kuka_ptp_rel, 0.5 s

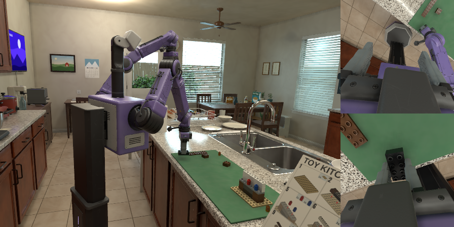R joints 150 -12 17 117 11 -35 66, 423 -112 59, 0 0 -100, -61 -80 0, 30. L joints 154 -3 33 39 57 -159 95, 481 96 526, 0 0 -100, 0 -100 0, 94. Torso joints 810. Base. Camera -520 -1046 523, 65 74 -18, 75 -66 3

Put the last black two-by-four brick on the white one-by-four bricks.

R: PTP_REL {A1 7.42, A2 9.00, A3 -19.39, A4 7.86, A5 0.76, A6 -1.27, A7 -0.42}
R: GRIP(0.0)
L: PTP_REL {A1 0.08, A2 0.26, A3 0.00, A4 0.27, A5 -0.40, A6 0.34, A7 -0.41}
